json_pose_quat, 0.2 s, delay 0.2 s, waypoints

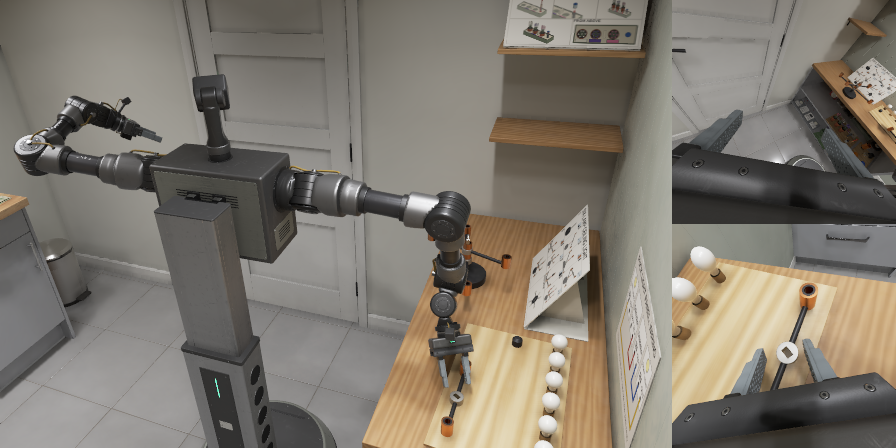R -52 -705 76, -56 -31 -77, -48 88 0, 51. L 389 508 519, 59 -59 -56, -64 -76 13, 110. Base. Camera -1117 -815 1186, 80 33 -50, 35 -94 -5
{"right": {"position": [-0.052, -0.705, 0.076], "rotation": [0.330, 0.230, -0.911, 0.085], "gripper": 0.051}, "left": {"position": [0.389, 0.508, 0.519], "rotation": [0.215, 0.838, -0.273, 0.420], "gripper": 0.110}, "base": [0.000, 0.000, 0.000]}

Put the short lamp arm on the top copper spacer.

{"right": {"position": [-0.061, -0.709, 0.030], "rotation": [0.327, 0.236, -0.911, 0.084]}, "left": {"position": [0.389, 0.507, 0.519]}}
